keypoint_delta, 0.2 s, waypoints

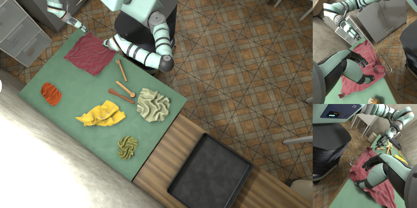R -494 1178 805, 8 99 12, 82 0 -57, 40, tips 12 13 104, 18 65 105, 3 66 105. L -296 1170 665, 4 99 9, 91 0 -42, 35, tips 13 -16 104, 18 -63 106, 3 -63 105. Base. Camera 1245, -1 97 25, 100 1 0

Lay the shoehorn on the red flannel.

R492492495492501496500501491t500500500i500501500m500500500 L507491480503501500489501488t500500500i500499500m500499500
